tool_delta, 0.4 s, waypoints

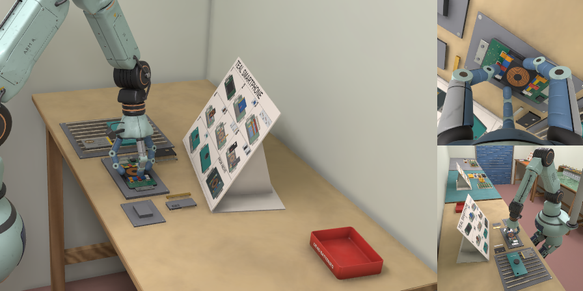R -154 875 1708, 9 98 -17, -40 19 90, 52, tips 0 -28 145, 35 13 145, -35 13 146. Base. Camera 907, 3 42 91, 100 -7 0

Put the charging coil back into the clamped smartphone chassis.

R500498503501500500495t500492501i494503500m505503500 B500500500
